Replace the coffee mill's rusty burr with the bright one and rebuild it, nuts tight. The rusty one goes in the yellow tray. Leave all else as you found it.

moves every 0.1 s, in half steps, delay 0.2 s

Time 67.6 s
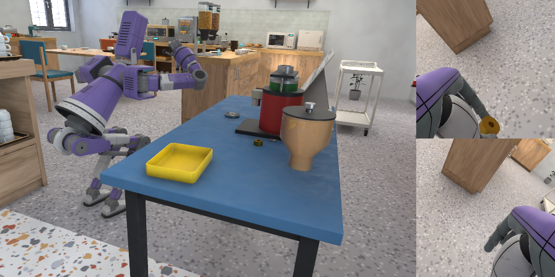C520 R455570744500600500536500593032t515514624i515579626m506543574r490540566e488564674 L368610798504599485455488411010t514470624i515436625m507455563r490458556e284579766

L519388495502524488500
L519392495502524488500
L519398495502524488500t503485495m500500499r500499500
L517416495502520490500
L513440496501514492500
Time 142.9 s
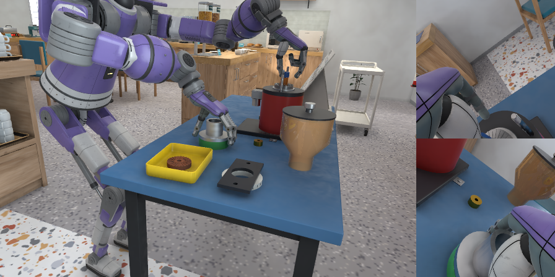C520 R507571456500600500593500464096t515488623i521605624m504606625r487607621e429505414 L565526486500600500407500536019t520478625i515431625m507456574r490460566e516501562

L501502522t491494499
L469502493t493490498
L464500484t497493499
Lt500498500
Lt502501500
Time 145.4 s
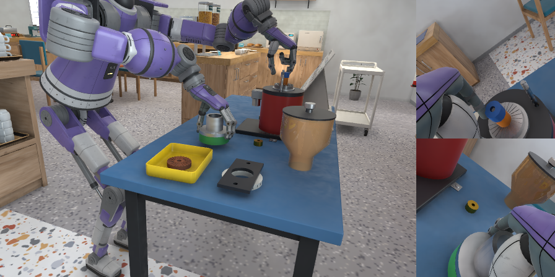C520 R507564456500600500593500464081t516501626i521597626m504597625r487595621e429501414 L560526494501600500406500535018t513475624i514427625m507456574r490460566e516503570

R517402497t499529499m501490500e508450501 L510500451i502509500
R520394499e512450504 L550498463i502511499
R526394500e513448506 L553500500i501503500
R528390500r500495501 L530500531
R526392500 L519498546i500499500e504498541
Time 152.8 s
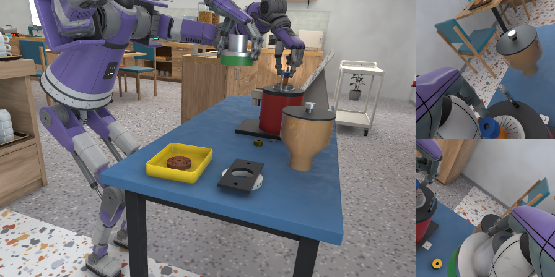C520 R519511455500600500593500464081t515500626i521596626m504597626r487593622e437476419 L562526489500600500442500581019t515477624i515430625m506456574r490460566e517503572

L498500502500462500500
L500500500500464500500
L500500500502464500500
L500500500502464500500e500492486
L498500498500464500500
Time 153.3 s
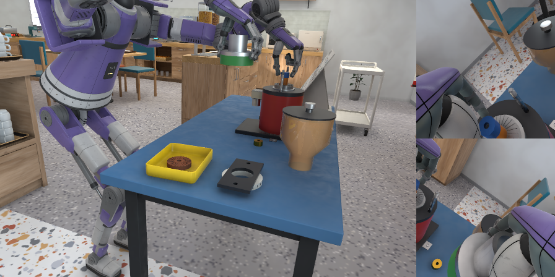C520 R519511455500600500593500464081t515500626i521596626m504597626r487593622e437476419 L563526490500600500418500558019t515477624i515430625m506456574r490460566e516503570

L498500500500468500500
L498500500500478500500
L497498508500488500500
L485498530500494500500
L478500539
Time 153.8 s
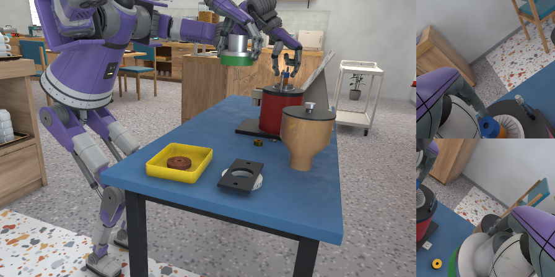C520 R519511455500600500593500464081t515500626i521596626m504597626r487593622e437476419 L562526490500600500407500537019t515477624i515430625m506456574r490460566e516502567

L482500511
L488500472
L481500453i501504499e500490462
L480498444
L514498435i502505499
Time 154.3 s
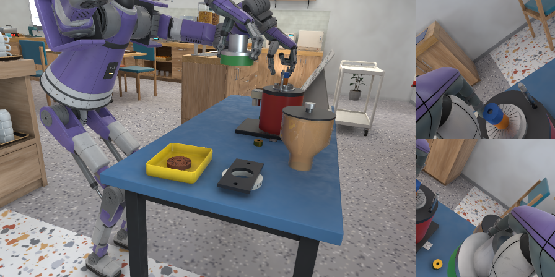C520 R520511456500600500593500464081t515500626i521596626m504597626r487593622e437476419 L560526493500600501406500533020t515477624i514427626m506456574r490460566e516503569

L545500446i503511499
L546500501i501504500
L526498539i500499500
Rt500529499i499483501 L521500548i499498500
L520500540t492500500
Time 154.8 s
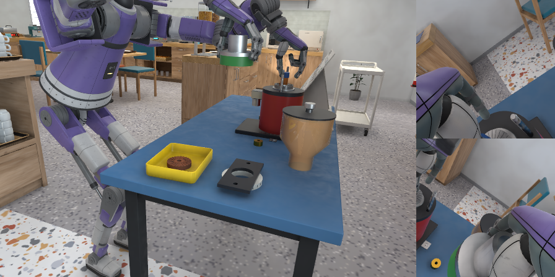C520 R519511455500600500593500463081t515500626i521596626m504597626r487593622e436476419 L565526486500600499407500536017t522476624i516432625m506456574r490460566e516501563

L495502521t489501501
L472502508t484499501
L475502504502500500500t482501500
L488500498t487499499
Lt497500499
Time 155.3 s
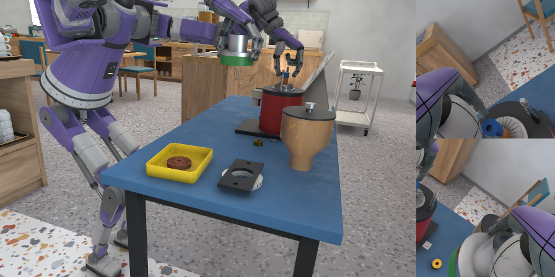C520 R520511456500600500593500464081t515500625i521596626m504597626r487593622e437476419 L563526490500600500407500536018t516477625i515430625m506456574r490460566e516502567

Lt502500500
hold
Lt503499500i500499500
Lt501495500i500505500
Li500508500
Li500506500
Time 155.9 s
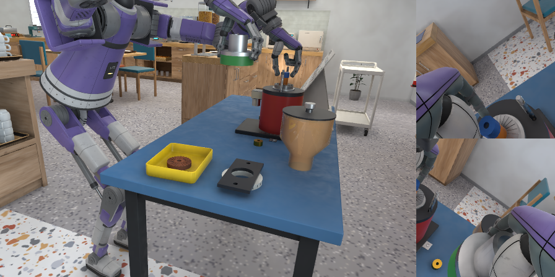C520 R519511455500600500593500464081t515500625i521596626m504597626r487593622e437476419 L562526490500600500407500536018t515476624i515430625m506456574r490460566e516502566

Lt500496500i500499500
Lt500498499i500503499
Lt501485496i502516495m500500498r500499498
Lt503474490i505529489m500500497r500500497
Lt503472489i505529488m500500497
L500498500500510500500t503472489i506529488m500500497r500500497e500496510
L498498500500524500500t502469487i506531486m500500497r500500497e501496516
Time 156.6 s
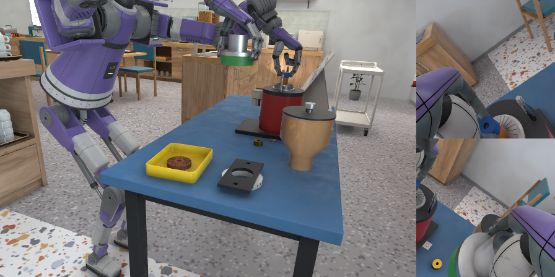C520 R520511455500600500593500464081t515500625i521596626m504597626r487593622e437476419 L562526490500600500407500536009t516470624i515436625m507456571r490460564e516502566

L498498500500532500500i506532485m500500497r500500497
L498498500500534500500m500500497r500500497
L500500500500528500500m500500497r500500497
L500500500498520500500
L500498500498514500500t499469486m500500497r500499498
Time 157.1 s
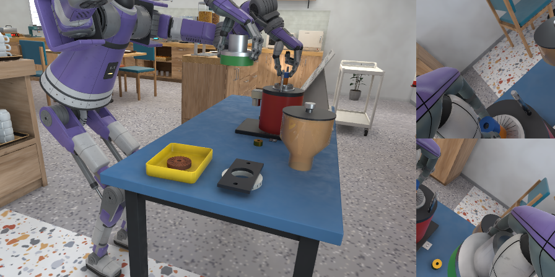C520 R520511455500600500593500464081t515500625i521596626m504597626r487593622e437476419 L562526490500600500418500557009t518470624i515436625m507456567r490460559e517502570

L498498500500512500500
L498498500500512500500
L498498500500512500500t497469487m500499498r500499499
L498498498500518500500
L498498498500528500500
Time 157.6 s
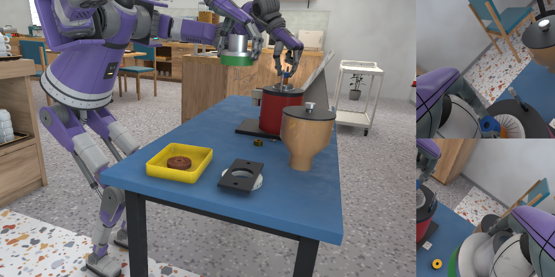C520 R520511455500600500593500464081t515500625i521596626m504597626r487593622e437476419 L562526490500600500424500566008t519469624i515436625m507456564r490459557e517503571

L498498500500526500500i506532485r500499499
L500500500500520500500
L500498500500514500500
L498498500500512500500t494470487
L498500500500512502500
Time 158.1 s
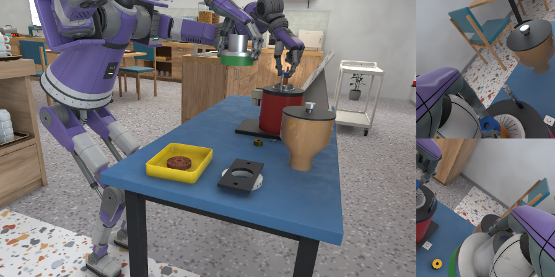C520 R519511455500600500593500464081t515500625i521596626m504597626r487593622e437476419 L562526490500600500438500578008t520469624i515437625m507455563r490457556e517503572

L498500500500512502500
L498500500500498500500
Lt492471487i506533484
hold
hold
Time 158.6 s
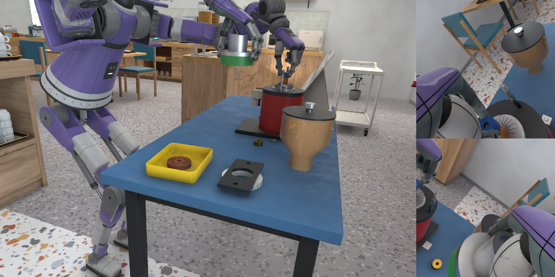C520 R520511455500600500593500464081t515500625i521596626m504597626r487593622e437476419 L562526490500600500439500580007t520468624i515436625m507455563r490457556e517503572

hold
L500498500t495479492i504524490
L500498500500500500500t498494498i501507498
Rt499529500r501498500 Lt500501500i500499500
L500496500i500499500
L500484502500502500500t499501500i500498500
R502498502 L500468502t499502500i500498500
R509496507 L499446504t498507500i500494500m500501502r500501502
R520496517 L496434512500498500500t497512500i500489500m500501506r500501505
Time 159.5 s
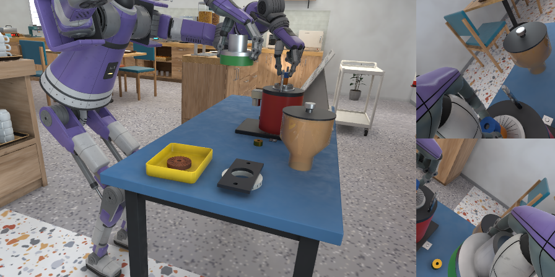C520 R520511455500600500593500464081t514500625i521596626m504597626r488593622e437476419 L562524490500600500440500580012t520471624i515434625m507455563r490457556e517502571

R539496534 L490434539500492500500t496510500i500491500r500501505
R557498549 L485442571500488500500i500495500m500500506r500501506
R573498564t502529500 L483450595500484500500m499500506r500501505
R579496567 L480460604500482500500r500501504e491486586
R580496569 L477462608502480502500m500500504
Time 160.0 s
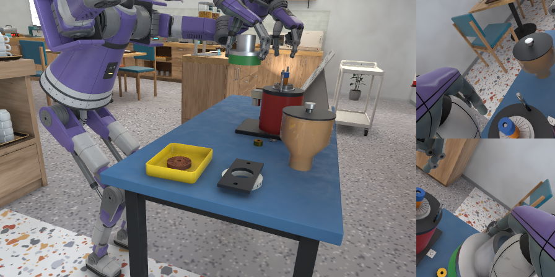C520 R529511463500600500593500464081t514500625i521596626m504597626r488593622e449475428 L560509499501600500435501576027t516482624i515423625m507456569r490459562e517496580

R580496569 L477462610502480502500r500500501
R579498567 L477464606502482502500m500500501r500500501
R579498565 L477464606500482500500
R575500562 L478466604500482500500
R566504557 L479472596502482502500
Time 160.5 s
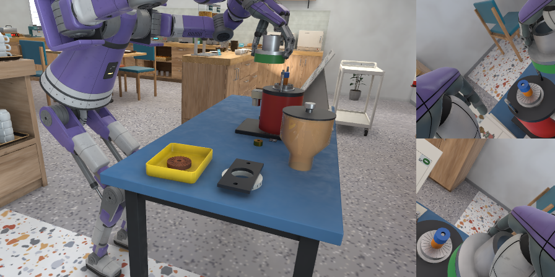C520 R550511480499600500593501464081t514500625i521596626m504597626r488593622e466474450 L555499527501600500423500564028t516483624i515423625m506456574r490460566e512493602

R545512537 L485490569502488502500
R522516518 L492508537502494502500
R508512503t502529500m500491500 L496512514
hold
R500498500500500498500 L500500500500500500500
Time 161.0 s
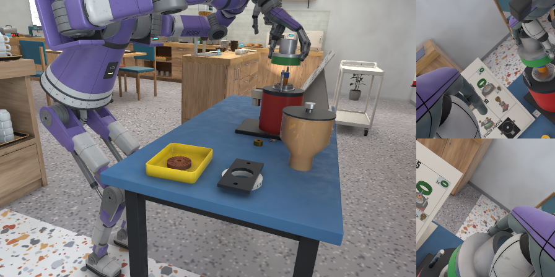C520 R562514490499600500593501464081t515500625i521596626m504597626r488593622e472477464 L551496545500600500417500555028t516483624i515423625m506456574r490460566e507493612

hold
L500500500
R500498500
R502506500498500502500
R502516502496500501500
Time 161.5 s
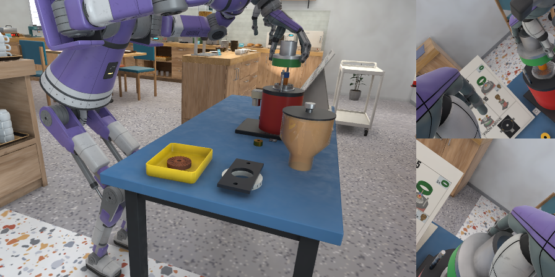C520 R562514490500600500593500463081t515500626i521596626m504597626r488593622e472477463 L551496545500600500417500555028t516483624i515423625m506456574r490460566e506493613

R500530502496500501500
R500538500
R500544498
R500546500
R500544500
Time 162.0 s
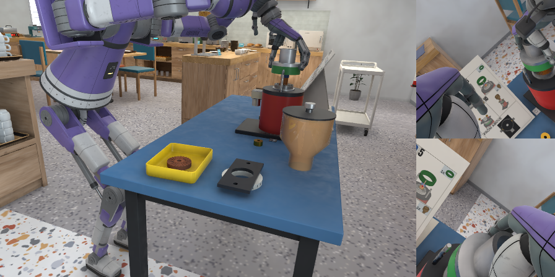C520 R562523490499600498593500464081t515500626i521596626m504597626r488593622e473481464 L551496545500600500417500555028t516483624i515423625m506456574r490460566e506493613

R500538500
R498526502
R498518502
R500512500
R500508500
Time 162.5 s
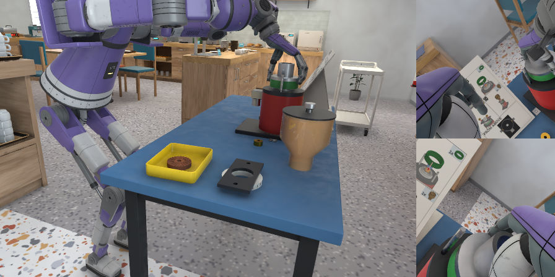C520 R562532490499600498593500464081t515500626i521596626m504597626r488593622e473485462 L551496545500600500417500555028t516483624i515423625m506456574r490460566e506493613

R500504500
hold
hold
R500498500
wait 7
R500500500t500520500i499488501m501494500r500499500
R500502500t500506501i500497501m500498500r500499500
Rt500499500i500501500m500501500r500501500
R500498500t500499500i500501500m500502500r500502500
R498486500t500499500i500501500m500502500r500503500
R500468500t500499500i500502500m500502500r500503500
